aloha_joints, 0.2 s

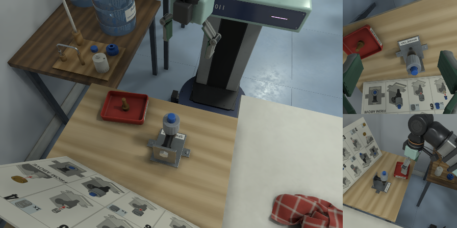R joints 13 110 18 18 0 -109 2, 508 -105 248, 1 0 -100, 26 96 0, 96. Torso joints 639. Camera 922 -32 617, -52 -13 -84, -28 96 2
[0.225, 1.913, 0.018, 0.018, 0.001, -1.904, 0.043, 1.00, 0.639]

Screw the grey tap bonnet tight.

[0.229, 1.918, 0.015, 0.015, 0.002, -1.919, -0.224, 1.00, 0.639]
